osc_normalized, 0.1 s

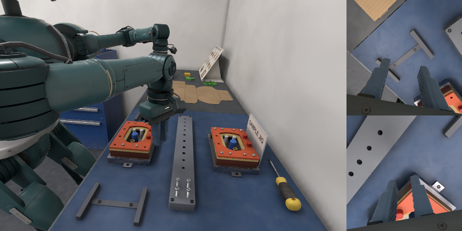R 460 -102 907, 0 0 -100, -60 -80 0, 20. L 407 284 976, 0 0 -100, 60 -80 0, 42. Base. Camera 519 -551 1202, -5 90 -43, 100 7 4

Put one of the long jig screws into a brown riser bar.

[0.073, -0.109, -0.025, 0.002, 0.001, -0.043, 0.63, 0.000, 0.000, 0.000, 0.000, 0.000, 0.000, 0.24, 0.000, 0.000, 0.000]
